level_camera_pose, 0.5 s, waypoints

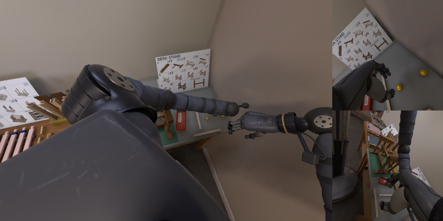R 298 475 154, -2 100 1, -92 -3 39, 47, tips 15 16 124, 23 78 125, 6 78 125, -10 40 66, -21 39 59. L 306 695 374, 3 100 -5, 17 -6 -98, 38, tips 15 -20 124, 24 -73 125, 6 -73 126, -10 -40 66, -22 -39 60. Base. Head 54 61. Camera 802, 0 88 48, 100 0 0
R575619289498600501408497539047t500500500i500500500m500500500r500500500l500500500 L576674344503600495517494402038t500500500i500500500m500500500r500500500l500500500 B500500500 E500500

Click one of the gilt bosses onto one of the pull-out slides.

R575619289498600501408497539048t501500500i501501500l500500499 L575690343499600502525502403038m500499500r500500499l501501499 B500500499
